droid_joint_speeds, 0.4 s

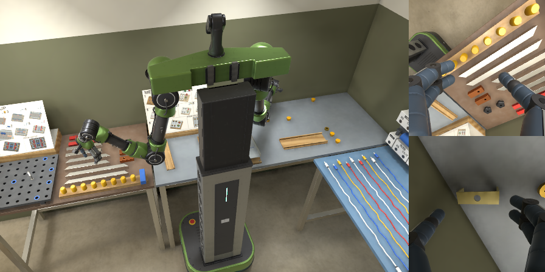R joints 36 17 81 12 -49 164, 577 -554 92, 15 -8 -99, -90 39 -17, 95, tips 0 -57 146, 12 55 147, -12 55 147. L joints 86 8 126 24 -100 153, 152 634 262, 0 0 -100, 67 74 0, 64, tips 0 41 145, 12 -40 146, -12 -40 146. Torso joints 718. Base. Camera -1062 320 1423, 71 -17 -68, -25 -97 -2

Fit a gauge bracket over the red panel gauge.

[0.00, 0.00, 0.00, 0.00, 0.00, 0.00, 0.24, 0.000, 0.000, 0.000, 0.000, 0.000, 0.000, 0.000, 0.000, 0.000, 0.00, 0.00, 0.00, 0.00, 0.00, 0.00, 0.49, 0.000, 0.000, 0.000, 0.000, 0.000, 0.000, 0.000, 0.000, 0.000, 0.000, 0.000, 0.000, 0.000]
